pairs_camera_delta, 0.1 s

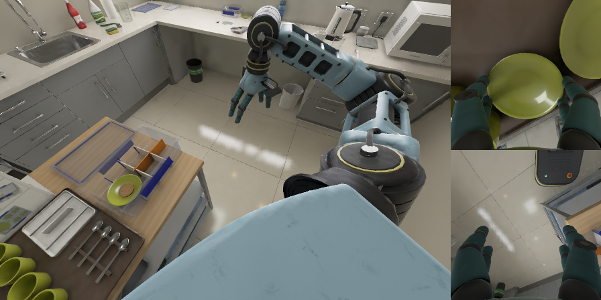R 85 -140 511, 0 56 83, -83 46 -31, 112, tips 19 -66 131, 19 66 131, -19 66 131, -19 -66 131. L -697 404 394, 0 55 83, -91 34 -23, 110, tips 18 62 131, 19 -63 132, -19 -64 131, -19 62 132. Base. Camera 578, 0 -56 -83

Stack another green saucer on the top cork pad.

R: position x=-1 y=+0 z=+0 ring ring_x=+0 ring_y=+0 ring_z=+0 | L: position x=+0 y=-12 z=-18 grip=-15 thumb thumb_x=+0 thumb_y=-12 thumb_z=+3 index index_x=+0 index_y=+16 index_z=+4 middle middle_x=+0 middle_y=+18 middle_z=+4 ring ring_x=+0 ring_y=-15 ring_z=+3 | base forward=+0 left=+0 turn_left=+0.0
